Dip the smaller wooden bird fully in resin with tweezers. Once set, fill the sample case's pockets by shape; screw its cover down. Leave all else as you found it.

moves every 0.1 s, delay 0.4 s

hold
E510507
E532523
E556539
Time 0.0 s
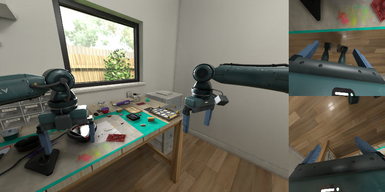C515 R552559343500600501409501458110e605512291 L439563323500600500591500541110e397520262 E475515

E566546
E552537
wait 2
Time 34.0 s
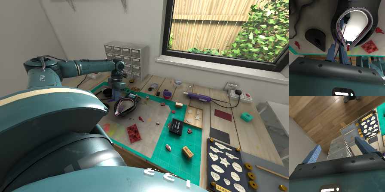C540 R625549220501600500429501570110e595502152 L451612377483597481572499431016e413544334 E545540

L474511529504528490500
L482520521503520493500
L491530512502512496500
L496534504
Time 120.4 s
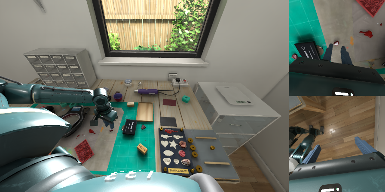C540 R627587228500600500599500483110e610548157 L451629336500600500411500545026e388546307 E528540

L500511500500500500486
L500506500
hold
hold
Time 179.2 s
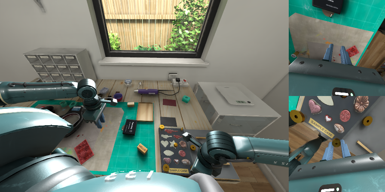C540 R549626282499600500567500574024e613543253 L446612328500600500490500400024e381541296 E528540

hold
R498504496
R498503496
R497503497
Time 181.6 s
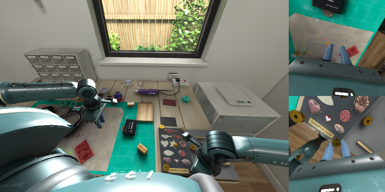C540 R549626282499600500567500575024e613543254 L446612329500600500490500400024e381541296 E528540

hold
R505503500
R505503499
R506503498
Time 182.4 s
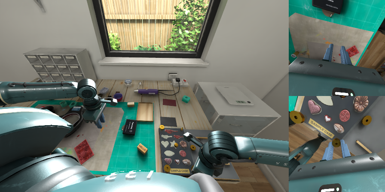C540 R551626282499600500566500575024e614543252 L446612328500600500490500400024e381541296 E528540

hold
hold
R500500500500500500510
hold
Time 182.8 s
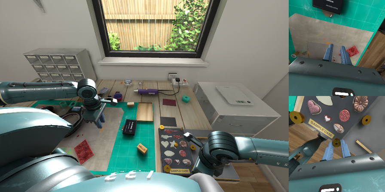C540 R550626282499600501566500575024e614543252 L446612328500600500490500400024e380541296 E528540

hold
hold
R500499500
R500492500
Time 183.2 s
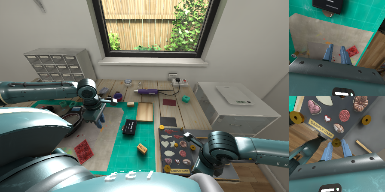C540 R550626282499600501566500575034e614543252 L446612328500600500490500400024e381541296 E528540

R500485502500499500500
R503485513500491501500
R507490525499481501500
R511496536499473500500
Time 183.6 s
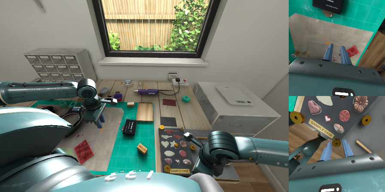C540 R550626282499600501566500575034e614543252 L446612328500600500490500400024e381541296 E528540

R512500541500468500500
R512501539500469500500
R510501535500473500500
R507505525500481500500
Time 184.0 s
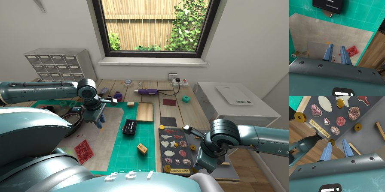C540 R553620290499600500550501586034e614540253 L446612329500600500490500400024e381541296 E528540

R504509512500490500500
R502507504501496500500
R501503501
R500501500
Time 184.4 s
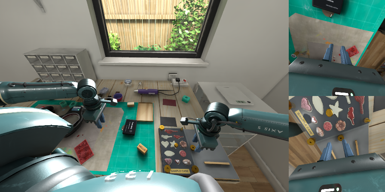C540 R557621306499600499511501599034e610540257 L446612328500600500490500400024e381541296 E528540

hold
hold
R500507500
R501515501e497505503
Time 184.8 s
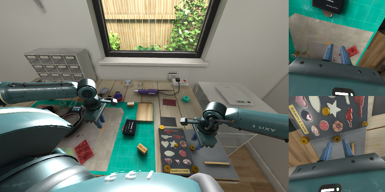C540 R558623308499600500505500600034e609542259 L446612328500600500490500400024e381541296 E528540

R501518501
R501517500500500499500 L500500500
R500517499
R500514500
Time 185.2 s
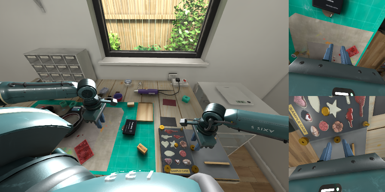C540 R558626308499600500505500600034e608543259 L446612329500600500490500400024e381541296 E528540

R500508500
R500502500500500500482
hold
hold
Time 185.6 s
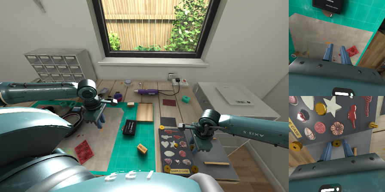C540 R558633308500600500505500600034e607547260 L446613328500600500490500400024e381541296 E528540

R500500500
R500498500 L502500500500499500510
R500489500 L510500499500493500500
R500479501 L521501497500486501500
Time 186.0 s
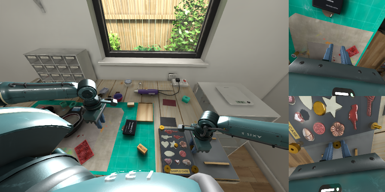C540 R558635308500600500505500600025e607548261 L446613328500600500490500400024e381541296 E528540

R500472501 L535502495501478501500
R500470501500498500500 L544503493501471500500
R499478504500490501500 L549503490501468500500
R497487509500480501500 L551503487501467501500
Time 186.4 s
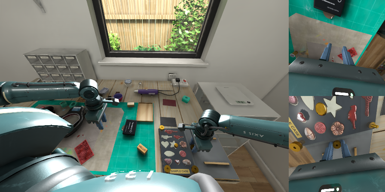C540 R559631308500600500505500600025e607547260 L449613328500600500498500400034e382542297 E528540

R495495514499470500500 L550503483501468500500
R493498518500462500500 L548503480501469500500
R492500519500458501500 L545503476501469500500e549515530
R492500520500455501500e486503513 L544503472501468500500
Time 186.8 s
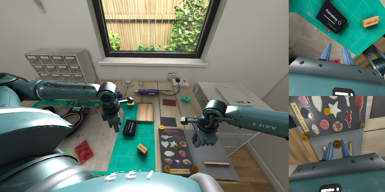C540 R558621309500600500494500600025e608541259 L468614324500600500539500408034e393548313 E528540

R493500520500456501500e486502513 L541502468501469500500
R492500521500456501500e485503512 L539503465501468499500
R492501520500456501500e485504512 L538503464501467499500
R493500519500458500500 L538503464501467500500
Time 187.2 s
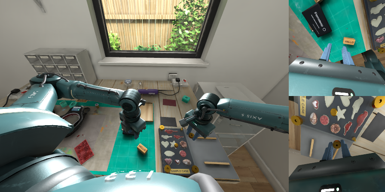C540 R555619317500600500441500581025e604541264 L489615314499600500577500436034e413555328 E528540

R494500516501464500500 L537503465501466500500
R495501512501471501500 L536503467501467499500
R497505508500481500500 L529506474501472499500
R498507504500489500500 L521509482501480499500
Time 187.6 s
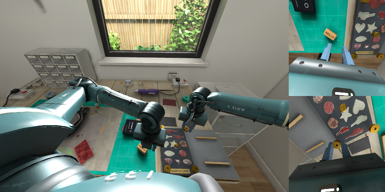C540 R552619326500600499404500527025e597542269 L506616298500600500598500479034e438563334 E528540

R499505502 L510512491500490499500
R500501501500499500500 L503512497
R500500500 L500508500
L499503500500500500500
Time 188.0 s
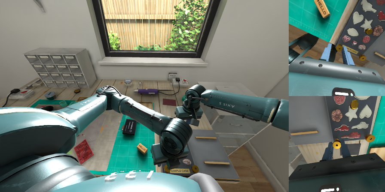C540 R550621331500600500401500490025e592544272 L520618286499600500597501523034e460572332 E528540

hold
hold
hold
R500500501
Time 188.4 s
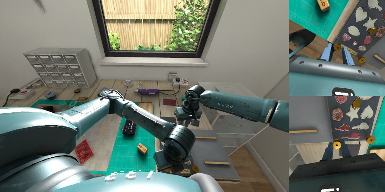C540 R550621331500600500401500487025e592545273 L522622284500600500596500529034e463576329 E528540

R499501502
R498502502
R499504501
R500505500
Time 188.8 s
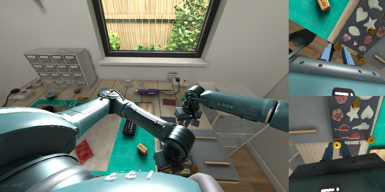C540 R550621331500600500401500487025e592545273 L521622284500600500596500529034e463576329 E528540

R500505500
R500506500
R500500500
hold
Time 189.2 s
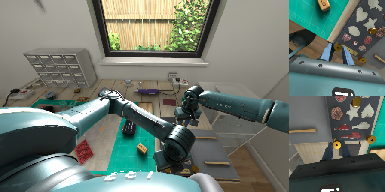C540 R550623332500600500401500487025e591546273 L521622284500600500596500529034e463576329 E528540

hold
hold
hold
hold
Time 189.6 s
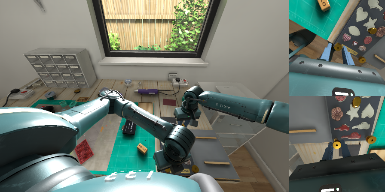C540 R550623332500600500401500487025e591546273 L521622284500600500596500529034e463576329 E528540

hold
R500501500
R500502500
R500504500
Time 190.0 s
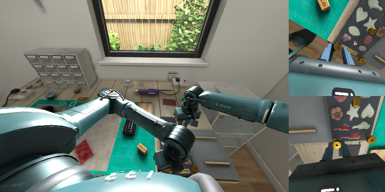C540 R550623332500600500401500487025e591546273 L521622284500600500596500529034e463576330 E528540

hold
hold
hold
R500503500
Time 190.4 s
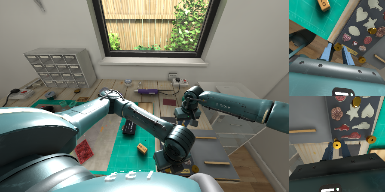C540 R550623332500600500401500488025e591546273 L521622284500600500596500529034e463576330 E528540

hold
hold
R501503501
R501503500
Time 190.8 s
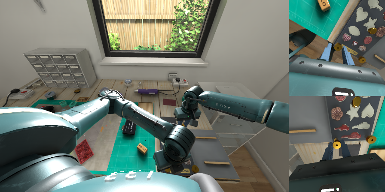C540 R550623332500600500401500488025e591546273 L521622284500600500596500529034e463576330 E528540

R501503499
hold
hold
R500503498
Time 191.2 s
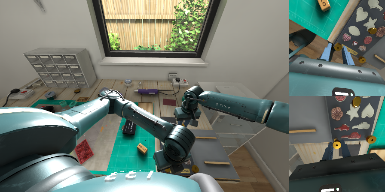C540 R550623332500600500401500487025e591546273 L521622284500600500596500529034e463576330 E528540

R499503498
R499504498
hold
R498504499
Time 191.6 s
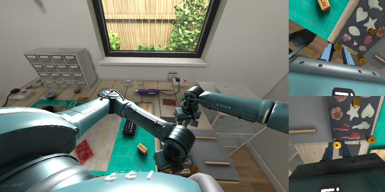C540 R550623332500600500401500488025e591546273 L521622284500600500596500529034e463576330 E528540

R498503500
R498504500
R498504501
R499503501
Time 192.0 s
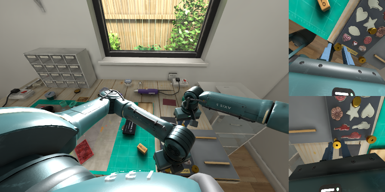C540 R550623332500600501401500488025e591546273 L521622284500600500596500529034e463576330 E528540

R500503501
hold
R502503501
hold
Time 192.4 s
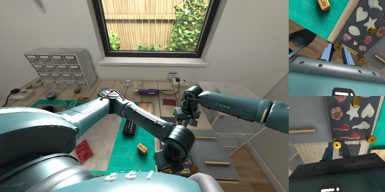C540 R549623332500600500401500488025e590546274 L521622284500600500596500529034e463576330 E528540

R503503500
R503503499
R504503498
R503503497
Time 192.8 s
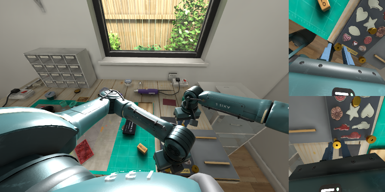C540 R550623332500600500401500487025e591546273 L521622284500600500596500529034e463576330 E528540

R501504497
R499504497
R497503497
R496504497
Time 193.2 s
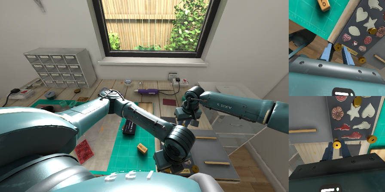C540 R551623332500600500401500488025e592546273 L521622284500600500596500529034e463576330 E528540

R498501499
R499501499
R500502499
R500503499500499500500
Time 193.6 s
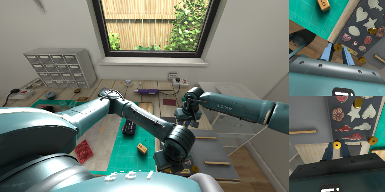C540 R550623331500600500401500488025e592546273 L521622284500600500596500529034e463576329 E528540

hold
R500502500
R500503500
R500503500
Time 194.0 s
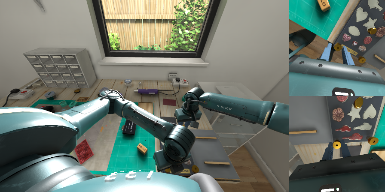C540 R550624331500600500401500488025e592547273 L521622284500600500596500529034e463576329 E528540

R500503500501500499500
R499502500
R500503500
R500504500500500500500
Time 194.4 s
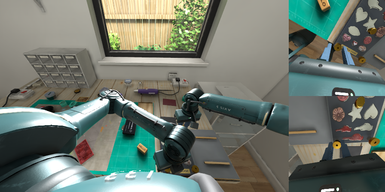C540 R550625331500600500401500487025e592547273 L521622284500600500596500529034e463576329 E528540

hold
R500504500499500501500
hold
hold
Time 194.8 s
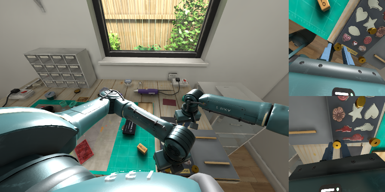C540 R550625331501600501401501487025e592547273 L521622284500600500596500529034e463576330 E528540

R500503500
R500500500
hold
hold
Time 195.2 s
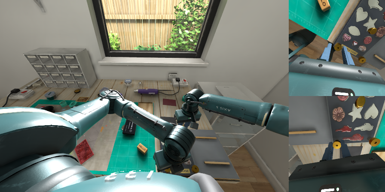C540 R551625331500600500401500487025e592548273 L521622284500600500596500529034e463576330 E528540

hold
hold
L501501500
L503504499
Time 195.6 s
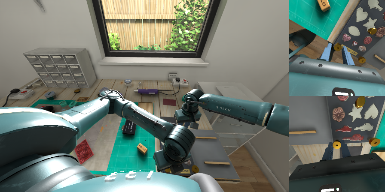C540 R550625331500600500401500487025e592548273 L521622284500600500596500529034e463576329 E528540

L504508497
L503510498
L501509500
L500506500
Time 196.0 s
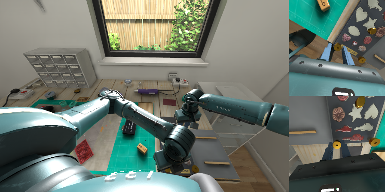C540 R551625331500600500401500487025e592548273 L522622284500600500596500529034e463576329 E528540

hold
hold
L500500500500500500482
hold
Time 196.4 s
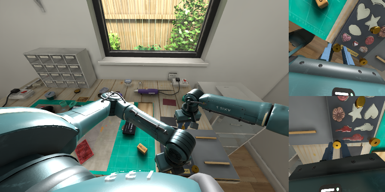C540 R550625331500600500401500487025e592548273 L523626283500600500596500529034e464577328 E528540

hold
hold
hold
hold
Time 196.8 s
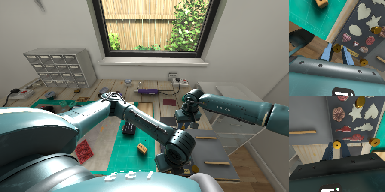C540 R551625331500600500401500487025e592548273 L523626283500600500596500529029e464578328 E528540

R500500501500513500500 L500500500500513500490
R500500501500527500500 L500500500499527501500
R500500501500539500500 L500500500499539501500
R500500501500547500500 L500500500499547501500
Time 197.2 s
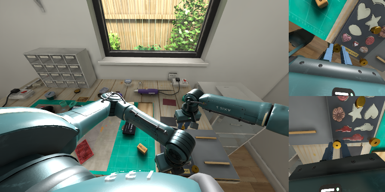C540 R550625331500600500401500487025e592548273 L523626283500600500596500529024e464578328 E528540

R500500500500551499500 L500500501499550501500e505482507
R501500500500552499500 L500500501498551501500
R501500500500552499500 L499500501499552502500
R501500500500552499500 L499500501499552502500
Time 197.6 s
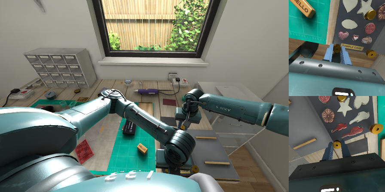C540 R550625331500600500405500531025e591548273 L523626283500600500599500484023e465575330 E528540

R501500500500552498500 L499500501499552501500
R501500500500551498500 L500500501499551501500e506483504
R501500500500552499500e498495502 L500501501499551501500
R501500500500552499500 L500501501499551501500
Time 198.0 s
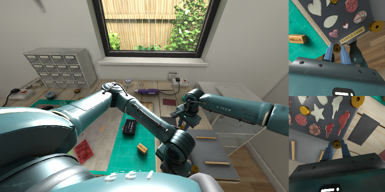C540 R550625331499600500454499589025e592548273 L523626283500600500559500420023e466568332 E528540

R501500500500551499500 L500501501499551501500
R501500500500552499500 L500501501499551501500
R501501499500551499500 L500501502499550501500
R501501499499552499500 L499501502499552501500
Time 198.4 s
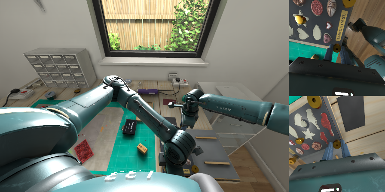C540 R550626331499600501529500596025e592547273 L523627283500600500487500401023e469562334 E528540

R501501499499552499500 L499501502499552501500
R500501499500552499500 L500501502499551502500e506485501
R500501499500552499500 L500501502499551502500
R500501499499551499500 L500501502499551502500
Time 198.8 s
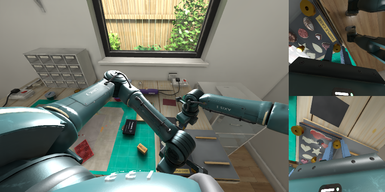C540 R550626331499600501588500548025e591546273 L523627283500600500422500438023e471556334 E528540

R500501499499551499500e497494502 L500501502499551501500
R500501499499551499500 L500501502499551501500
R500501499499552499500 L500501502499552502500
R500501499499552499500 L500501502499552502500
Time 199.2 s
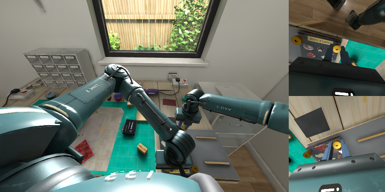C540 R551626332499600501596501473025e591546273 L523627283500600500401500510023e473551335 E528540

R500501499499552499500 L500501502499552501500e507486498
R499501500499550499500 L500501503500550501500
R499501500499543499500 L500501503500542501500
R499501500500533499510 L500501503500532501510
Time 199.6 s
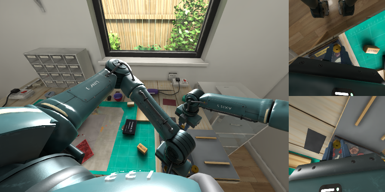C540 R551626331499600501550501413025e591544273 L523626283500600499436500577023e475546334 E528540

R499501500500519499506 L500501503500519500508
R500500500499504500500 L500500502500505500500
R501499501499488500500 L500500500500487500500
R500500500500473500500 L500500499501472500500
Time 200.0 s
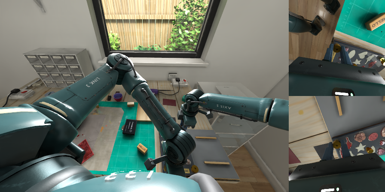C540 R551626331500600501483501401025e590543274 L523627283500600500499500600023e477541334 E528540

R499500500500459500500 L500500499501459500500
R500500500500450501500 L500500499501450499500
R500500500500446501500 L500500500501446499500
R500500500499446500500 L500500500501446499500
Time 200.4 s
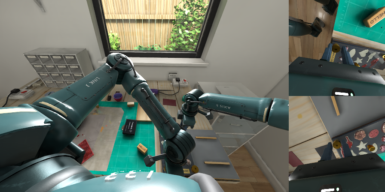C540 R551626331500600500486500401031e590543274 L523627283500600500496500600031e477541334 E528540

R500500500499445500500 L500500500502445499500e496509501
R500500500500445501500 L500500500502446500500
R501500500500445501500 L500500500501446500500
R500500500500446501500 L500500499501446499500
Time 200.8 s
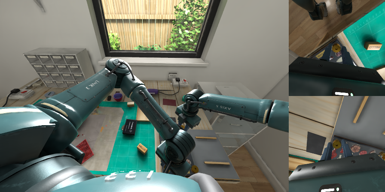C540 R550626331500600500557500418031e591544273 L523627283500600499429500570031e475545334 E528540

R500500500500446501500 L500500499501446499500
R500500500500445500500 L500500500501445499500e496511499
R500500500500445500500 L500500500502445500500
R500500500499445501500 L500500500501445500500
